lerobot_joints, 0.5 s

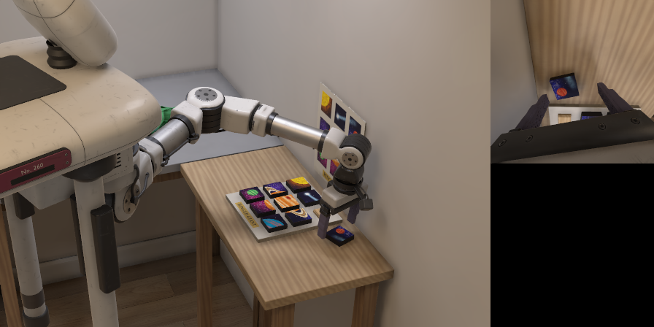R joints -23 96 98 89 88 89 28, 766 -173 46, 1 13 -99, -100 6 0, 92. Torso joints 601. Camera -448 -1127 1126, 59 62 -51, 73 -68 2
{"j1.pos": -23.0, "j2.pos": 95.7, "j3.pos": 97.7, "j4.pos": 89.2, "j5.pos": 87.7, "j6.pos": 89.2, "j7.pos": 27.6, "grip.pos": 84, "t1.pos": 600.5}

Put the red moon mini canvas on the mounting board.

{"j1.pos": -22.7, "j2.pos": 93.6, "j3.pos": 99.8, "j4.pos": 88.9, "j5.pos": 89.7, "j6.pos": 87.1, "j7.pos": 27.3, "grip.pos": 84, "t1.pos": 600.5}
